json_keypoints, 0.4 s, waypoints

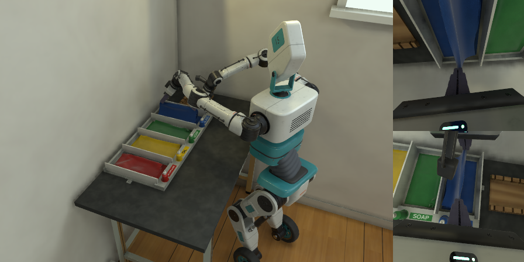R 571 99 930, 42 22 -88, 42 -90 -2, 2. L 766 190 930, 55 15 -82, -42 90 -11, 2. Base. Camera -704 1282 2058, 58 -55 -60, -68 -73 1
{"right": {"points": [521.1, 73.1, 1036.0, 566.4, 109.2, 930.4, 575.8, 89.2, 929.9]}, "left": {"points": [700.3, 172.2, 1028.5, 761.7, 200.0, 928.6, 770.8, 180.1, 931.1]}, "base": [0.0, 0.0, 0.000]}

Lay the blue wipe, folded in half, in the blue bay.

{"right": {"points": [530.2, 51.9, 1004.9, 576.9, 85.5, 899.2, 585.3, 67.4, 899.0]}, "left": {"points": [707.3, 153.2, 995.5, 772.5, 177.1, 897.2, 780.7, 159.2, 900.3]}, "base": [-0.1, 0.0, 0.000]}
